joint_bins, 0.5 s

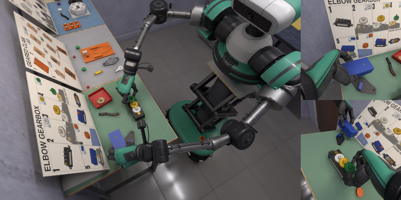R joints 94 47 -90 92 85 -48 21, 589 -104 55, -10 18 -98, 88 48 0, 20, tips 17 22 107, 17 70 109, 6 45 63, -10 42 57, -22 42 52. L joints 70 17 -33 55 57 -60 25, 733 103 82, 0 -56 -83, -100 0 0, 46, tips 15 -16 124, 23 -77 125, 6 -77 125, -10 -43 55, -22 -42 51. Torso joints 221. Base. Camera 753 334 795, -28 -45 -85, -88 47 5

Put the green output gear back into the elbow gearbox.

128 128 129 128 128 127 128 13 128 128 128 128 128 128 128 128 128 128 128 128 128 128 128 128 128 128 128 128 128 128 84 128 128 128 128 128 128 128 128 128 128 128 128 128 128 128 128 128 128 128
